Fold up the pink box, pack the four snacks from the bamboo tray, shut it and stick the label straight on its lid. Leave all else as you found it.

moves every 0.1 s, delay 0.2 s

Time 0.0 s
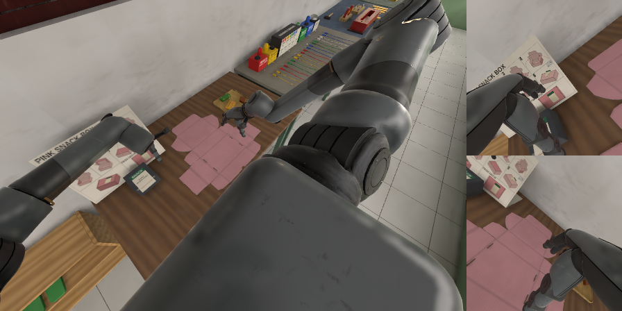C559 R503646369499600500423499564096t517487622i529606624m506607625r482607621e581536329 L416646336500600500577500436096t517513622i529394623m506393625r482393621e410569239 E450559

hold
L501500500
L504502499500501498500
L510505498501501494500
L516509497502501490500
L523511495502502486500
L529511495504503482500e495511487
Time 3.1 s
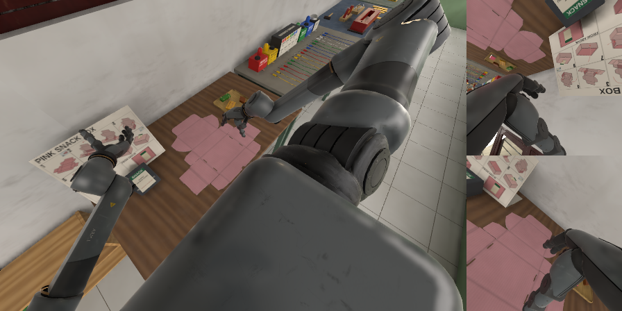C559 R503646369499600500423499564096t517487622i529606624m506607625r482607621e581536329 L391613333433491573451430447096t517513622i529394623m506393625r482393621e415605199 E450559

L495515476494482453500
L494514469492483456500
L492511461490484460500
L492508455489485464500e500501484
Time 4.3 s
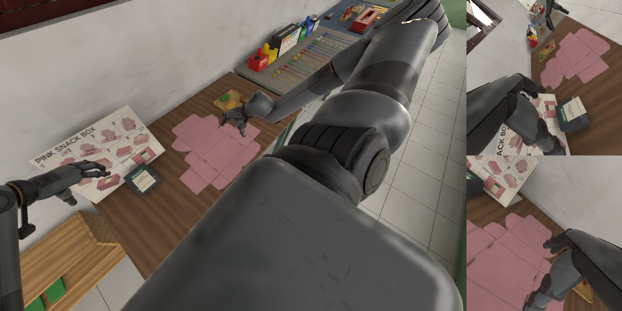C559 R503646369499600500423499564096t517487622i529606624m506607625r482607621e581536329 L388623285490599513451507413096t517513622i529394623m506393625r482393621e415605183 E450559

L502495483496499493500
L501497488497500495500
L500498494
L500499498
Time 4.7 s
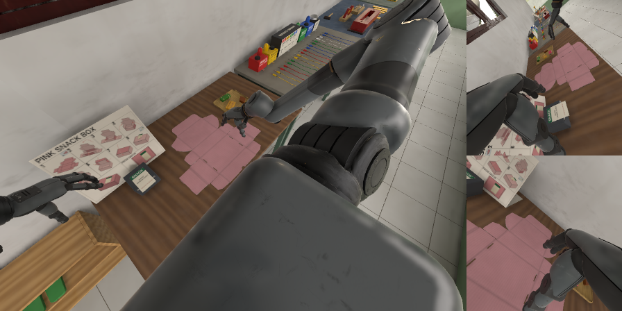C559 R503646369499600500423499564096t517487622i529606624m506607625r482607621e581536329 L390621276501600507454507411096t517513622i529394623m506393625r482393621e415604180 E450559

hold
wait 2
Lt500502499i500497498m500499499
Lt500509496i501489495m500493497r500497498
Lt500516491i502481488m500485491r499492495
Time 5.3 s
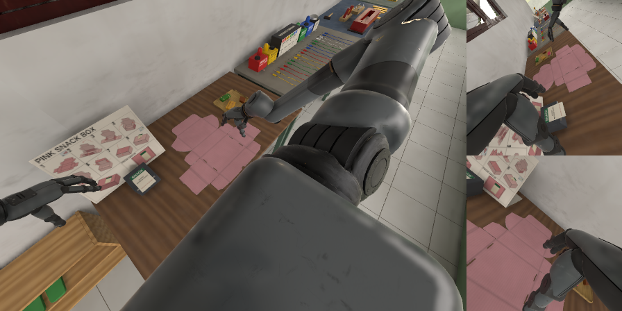C559 R503646369499600500423499564096t517487622i529606624m506607625r482607621e581536329 L390620274503600506454507411096t517513622i529394623m506393625r482393621e415604179 E450559

Lt500521487i502479485m500484489r498483489
Lt500516489m500484488r498483488
Li501493493m500489491
Lt499511491r499493494
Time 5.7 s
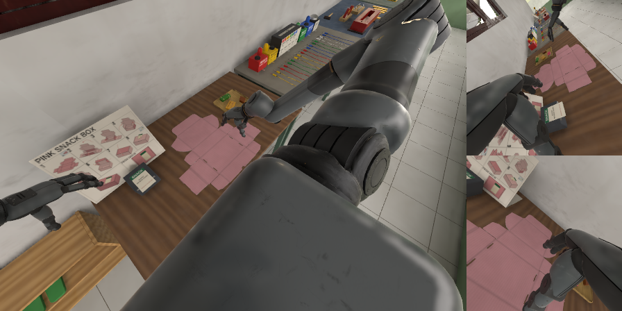C559 R503646369499600500423499564096t517487622i529606624m506607625r482607621e581536329 L390620274503600506454507411096t517523616i531377613m506380616r481384615e415604179 E450559

Lr499495496
Lt500502497
hold
hold
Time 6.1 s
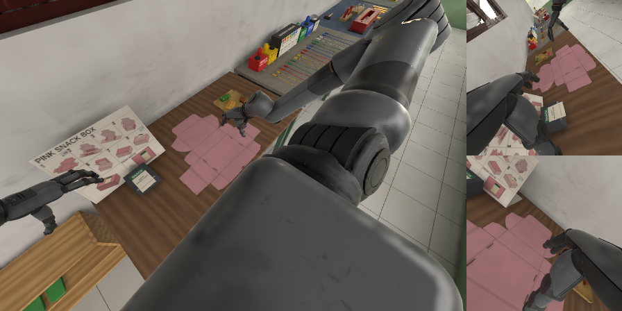C559 R503646369499600500423499564096t517487622i529606624m506607625r482607621e581536329 L390620274503600506454507411096t517536607i532370607m506369608r480371605e415604179 E450559

R499499501
R495496503501501502500
R489493506502503504500
R484490509502504506500e507516497
R479485512502505508500e511520495
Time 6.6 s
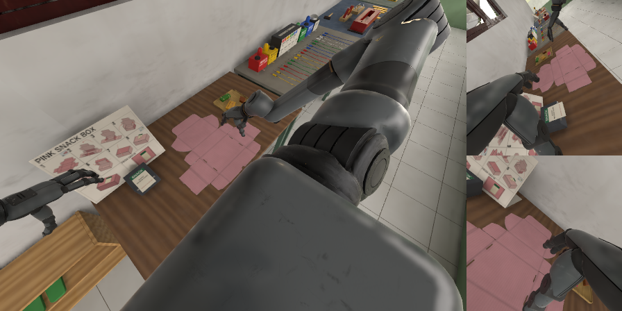C559 R502646370498600501423498564096t517487622i529606623m506607625r482607621e581537329 L390620274503600506454507411096t517537606i532370607m506369607r479369604e415604179 E450559

R477482514503507509500e511525495 Le502502502
R473480514502508509500e510529495
R472480512500507509500e508535494
R470479508498506510500e506542493
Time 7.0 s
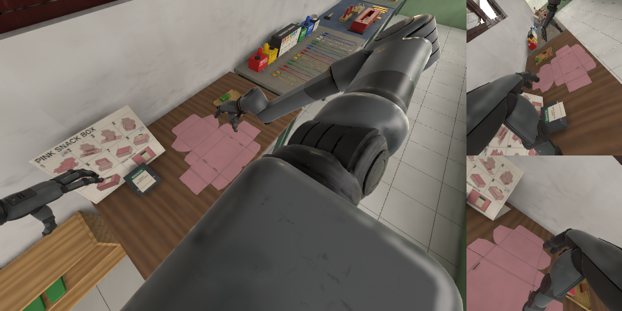C559 R492639376486599505431486571096t517487622i529606623m506607625r482607621e586547327 L390620274503600506454507411096t517537606i532370606m506369607r479369604e415605179 E450559

R468480502495505509500e502546493
R467483496493502507500e495550494
R468489491494496503500e489550495
R472495489496491498500e482548497
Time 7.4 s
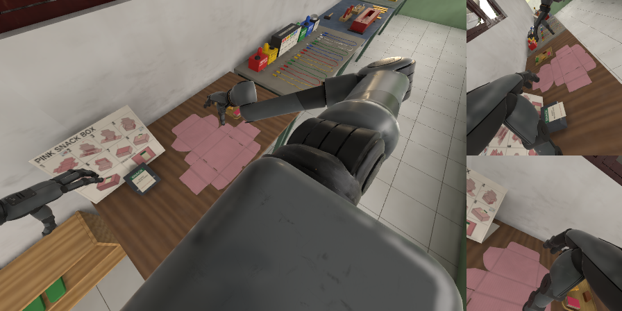C559 R479630378473596501439482577096t517487622i529606623m506607625r482607621e586566325 L390620274503600506454507411096t517537606i532370606m506369607r479369604e415604179 E450559

R475502487499486493500e478543499
R477505484501480491500e474537501
R477506480501476490500e470533502
R476505475502472490500e467530502
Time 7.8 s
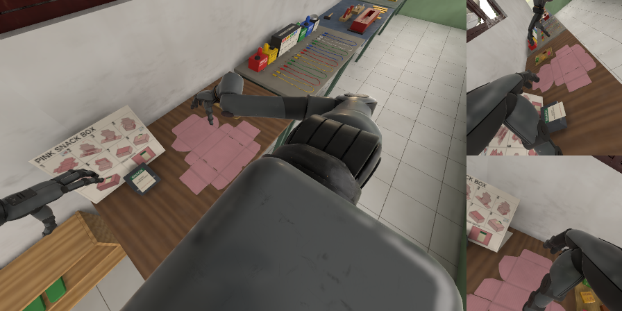C559 R468628374476597493430488570096t517487622i529606623m506607625r482607621e580581324 L390620274503600506454507411096t517537606i532370606m506369607r479369604e415604179 E450559

R473502470502469492500e464527502
R472498467502467495500e463523502
R472495465502465497500e463520502
R473491464502464499500e463517502
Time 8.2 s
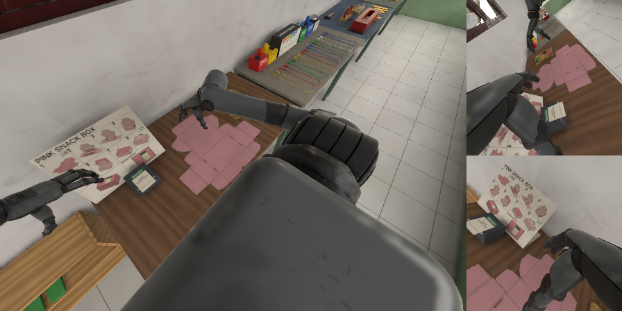C559 R457631361495599489405499531096t517487622i529606623m506607625r482607621e562596325 L390620274503600506454507411096t517537606i532370606m506369607r479369604e415604179 E450559

R475489465503465501500e464513501 L500500500
R478487467503467503500e467510500
R481487469502470504500e470508500
R484487473502473505500e474506499
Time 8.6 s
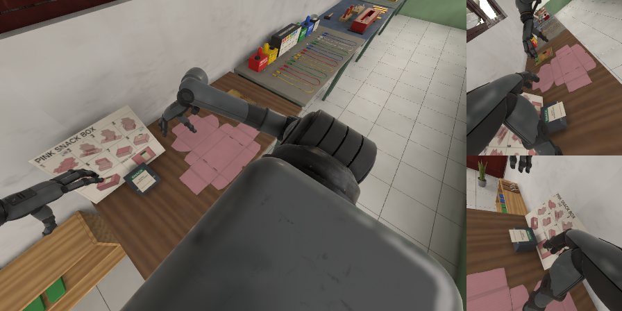C559 R447627348501600492401500486096t517487622i529606623m506607625r482607621e550601325 L390620274503600506454507411096t517537606i532370606m506369607r479369604e416604179 E450559

R487489478502477505500e478504499
R490491483501483504500e483502499
R493493487501488503500e488501499
R496496493501493502500e493501500
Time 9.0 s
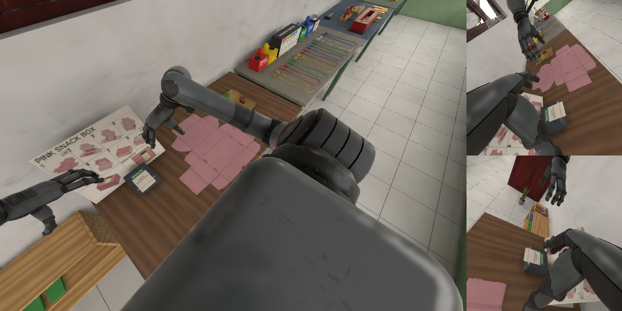C559 R440622336497600495415495447096t517487622i529606623m506607625r482607621e539604325 L390620274503600506454507411096t517537606i532370606m506369607r479369604e416604179 E450559

hold
hold
hold
hold
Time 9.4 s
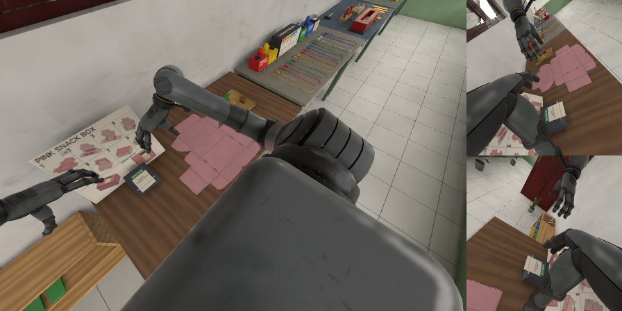C559 R437620332494600496423493437096t517487622i529606623m506607625r482607621e536604325 L390620274503600506454507411096t517537606i532370606m506369607r479369604e416604179 E450559

Rt500499500i500502500
Rt500493497i501508496m500504498r500502499
Rt500485492i502515491m500513492r499509495
Rt500481488i502520486m500516489r499513492
Rt500483488i502518485m500515489r498519486
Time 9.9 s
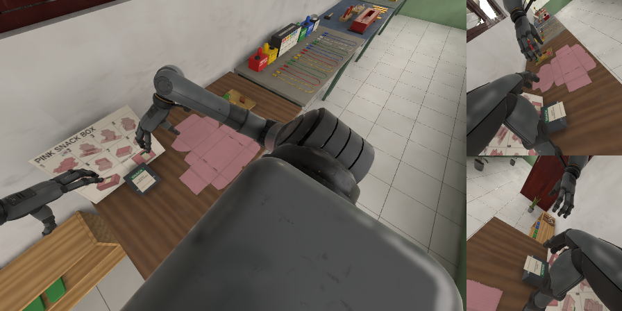C559 R437620332494600496422493437096t517483620i529609622m506610623r482608620e536604325 L390620274503600506454507411096t517537606i532370606m506369607r479369604e415604179 E450559

Rm500511491
Rt500495496m500508494r499510492
Rt500498498i500502498
Rm500502498r500502498
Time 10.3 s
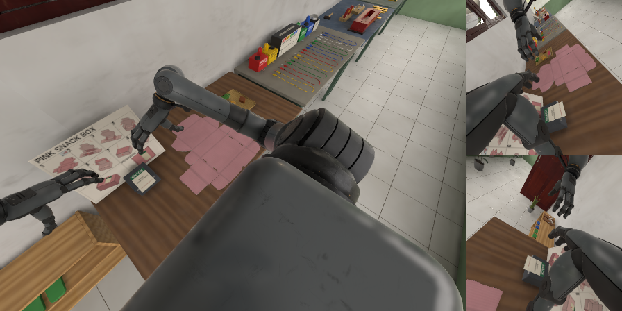C559 R437620332494600496422493437096t517464608i532629607m506629609r480629606e536604325 L390620274503600506454507411096t517537606i532370606m506369607r479369604e415604179 E450559

B500500502
B498500508
B496500517
B494500527
R500499497 L500499497 B492500535
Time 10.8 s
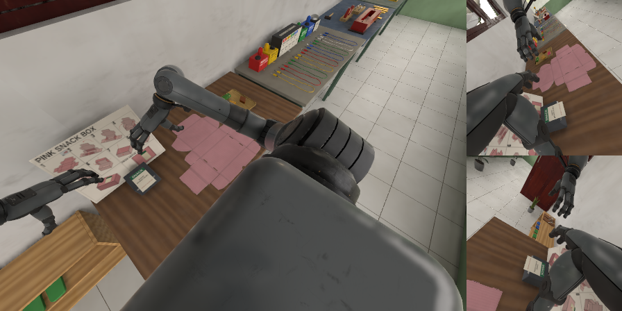C559 R437620332494600496422493437096t517463607i532630606m506631607r479631604e536604325 L390620274503600506454507411096t517537606i532370606m506369607r479369604e416604179 E450559

B490500542
B489499550
R500499499 B487499556
B486499563
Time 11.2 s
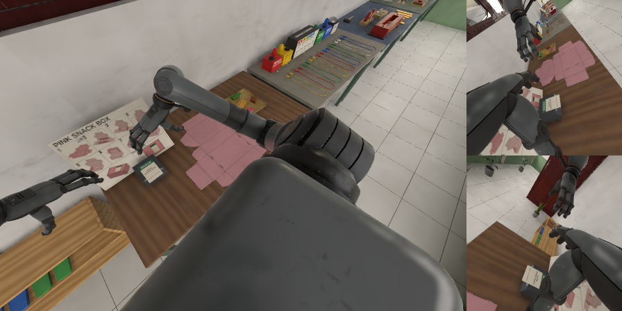C559 R437620332494600496422493438096t517463607i532630606m506631607r479631604e536604325 L390620274503600506454507411096t517537606i532370606m506369607r479369604e416604179 E450559

L500500499 B484499567
R500499499 B483499573
B482499577
R500499499500499500500 B482498580
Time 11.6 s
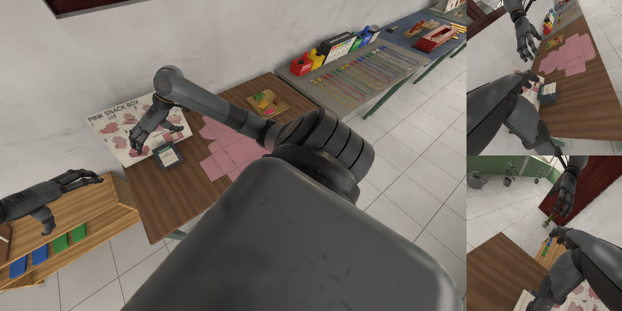C559 R437620332494600496422493437096t517463607i532630606m506631607r479631604e533604325 L389620274503600506454507411096t517537606i532370606m506369607r479369604e418604176 E450559

B481498583
L500500499500499500500 B481498583
B481498582
R501500500 B481498583
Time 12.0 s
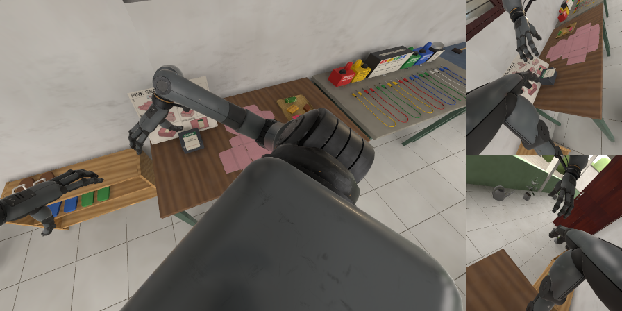C559 R437620332495600496423493437096t517463607i532630606m506631607r479631604e533604325 L389620274503600506455507411096t517537606i532370606m506369607r479369604e418604175 E450559

B481498582
L501499500 B481498579
B482498575
B484498571
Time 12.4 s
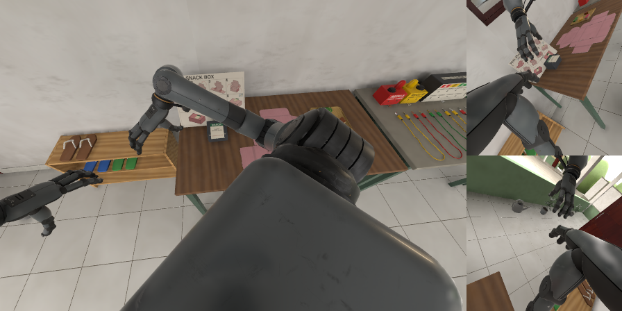C559 R437620332495600496423493437096t517463607i532630606m506631607r479631604e533604325 L389620274503600506455507411096t517537606i532370606m506369607r479369604e418604176 E450559

B485498566
R501500501 B486499560
L501500502 B487499554
B489499548
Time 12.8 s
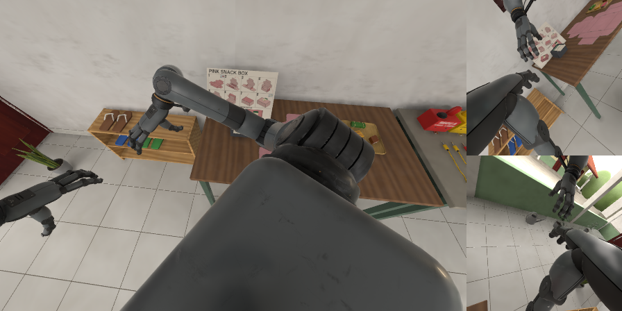C559 R437620332495600496423493437096t517463607i532630606m506631607r479631604e535604325 L389620274503600506455507411096t517537606i532370606m506369607r479369604e416604179 E450559

B491499542
B493499533
R500501502 L500500501500501500500 B494499524
R501501502 B496499516
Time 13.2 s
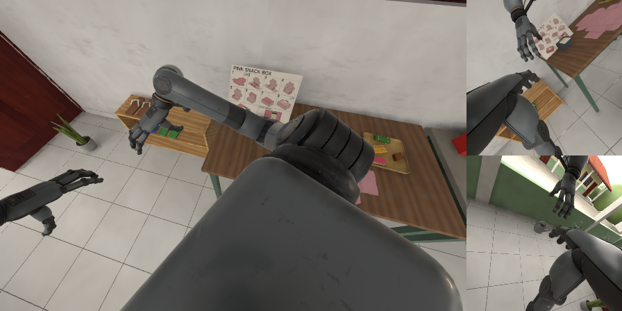C559 R437620332494600496423493437096t517463607i532630606m506631607r479631604e534604325 L389620274503600506455507411096t517537606i532370606m506369607r479369604e416604178 E450559

R502500502500501500500 L501500502 B498499508
B496499502
B486499500
B473499500
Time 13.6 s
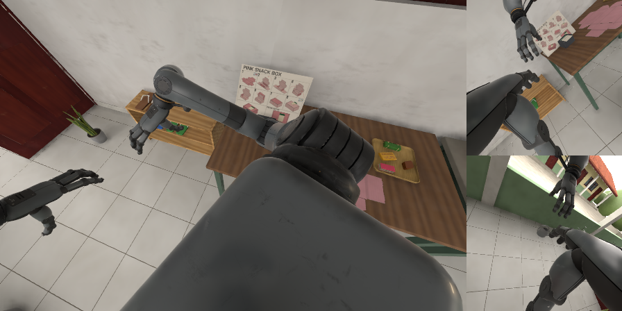C559 R437620332495600496423493437096t517463607i532630606m506631607r479631604e536604325 L390620274503600506454507411096t517537606i532370606m506369607r479369604e416604180 E450559

B462499497
R505496494 B452500493
B444500492
B438501493
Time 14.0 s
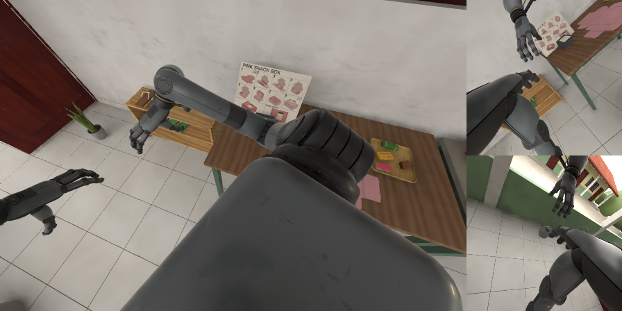C560 R438621332495600496422493437096t517463607i532630606m506631607r479631604e537604324 L390621274504600506454507411096t517537606i532370606m506369607r479369604e417604178 E450559

B435501494
B435501495
B437501496
B441501497
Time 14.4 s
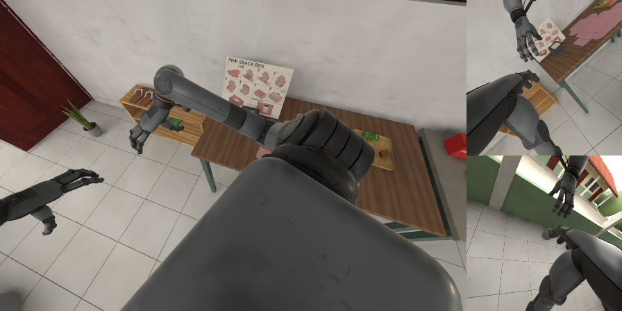C559 R437620332495600496422493437096t517463607i532630606m506631607r479631604e536604325 L390620274503600506454507411096t517537606i532370606m506369607r479369604e415604179 E450559

B447501497
B456501498
B465501499
B477501500
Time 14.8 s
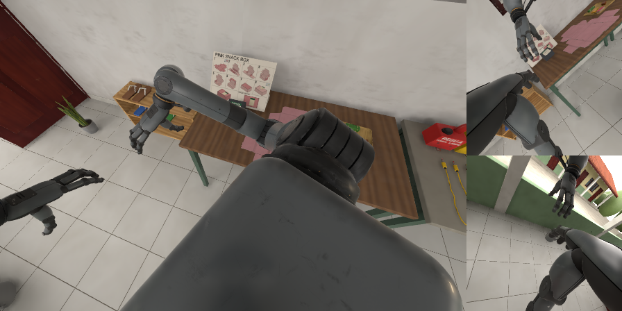C559 R437620332494600496422493437096t517463607i532630606m506631607r479631604e535604326 L389620275503600506454507411096t517537606i532370606m506369607r479369604e415604180 E450559

B490501500
B498501498
B500501492
B499501483
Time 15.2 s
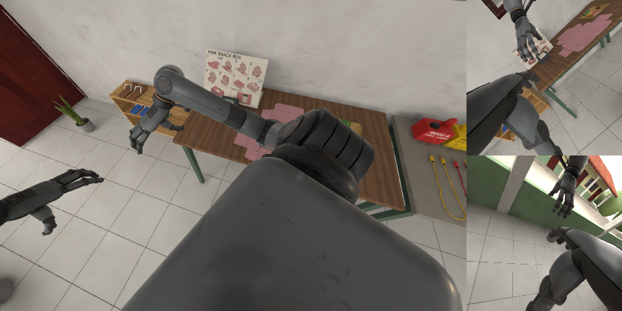C559 R437620332494600496422493437096t517463607i532630606m506631607r479631604e535604326 L389620275503600507454507411096t517537606i532370606m506369607r479369604e414604180 E450559

B497501472
B496501464
R504499500 L503498500 B496501456
B496501449
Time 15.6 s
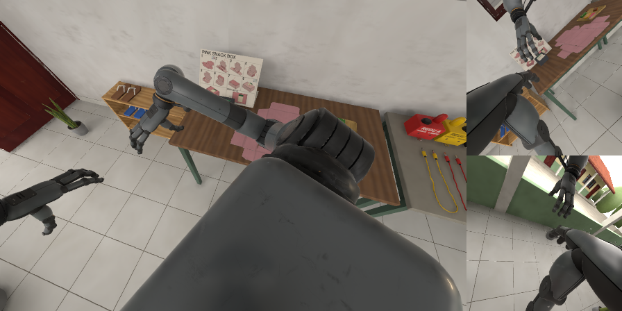C559 R438620332495600496422493437096t517463607i532630606m506631607r479631604e538604324 L390620274504600506454507411096t517537606i532370606m506369607r479369604e416604181 E450559

L499501502 B495501443
B494501437
B494501432
B494502427
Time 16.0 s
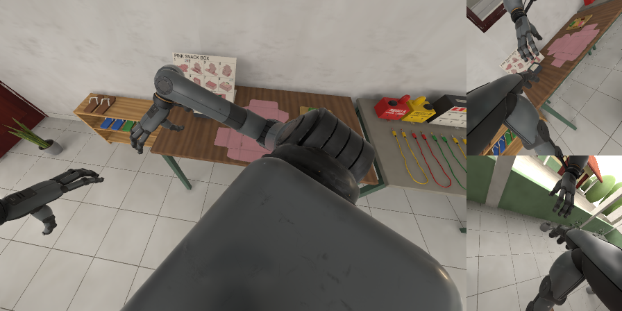C559 R438620332495600496422493437096t517463607i532630606m506631607r479631604e539604324 L390620275503600506454507411096t517537606i532370606m506369607r479369604e415604182 E450559

R502499500 L502499500 B494502423
B493502420
B493502419
B493502418
